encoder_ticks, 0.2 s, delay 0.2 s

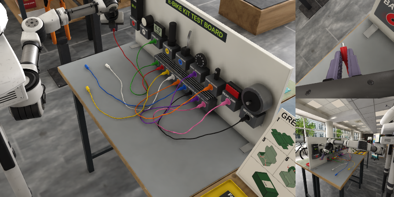R joints -70 105 92 73 -78 -78 -63, 809 428 162, 26 42 -87, 85 -52 0, 12. Torso joints 604. Base. Camera 141 -952 1036, 40 63 -67, 84 -54 0
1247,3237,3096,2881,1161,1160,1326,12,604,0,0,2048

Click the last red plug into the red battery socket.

1212,3236,3049,2880,1099,1212,1561,0,603,0,0,2048
